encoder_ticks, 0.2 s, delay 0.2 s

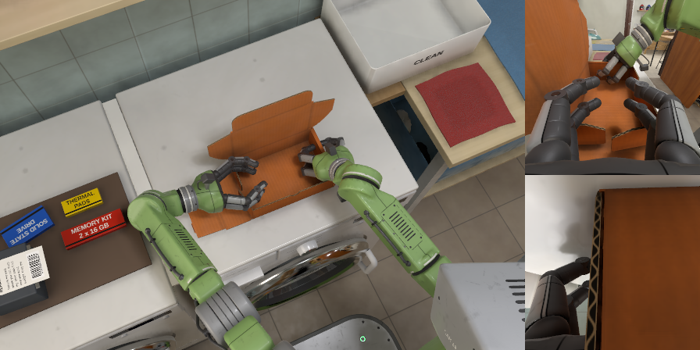R joints -16 -28 56 73 6 -70 -52, 579 -106 17, 69 -1 -73, 1 100 0, 6, tips 19 -12 127, 18 10 125, -18 9 130, -18 -12 130. L joints 14 16 34 31 125 -131 35, 549 68 83, -4 -99 -16, -100 4 0, 35, tips 18 26 146, 18 -26 146, -18 -25 146, -18 26 146. Torso joints 718. Base. Camera 117 247 1274, 34 -15 -93, -40 -91 0
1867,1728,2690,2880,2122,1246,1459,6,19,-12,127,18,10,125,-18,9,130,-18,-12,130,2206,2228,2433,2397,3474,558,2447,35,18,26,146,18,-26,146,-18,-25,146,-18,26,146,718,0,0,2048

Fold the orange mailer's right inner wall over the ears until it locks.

1859,1718,2655,2897,2060,1340,1458,4,19,-11,127,18,8,125,-18,-5,121,-18,0,122,2204,2248,2406,2381,3474,564,2422,36,18,26,146,18,-27,146,-18,-26,146,-18,29,147,717,0,0,2048
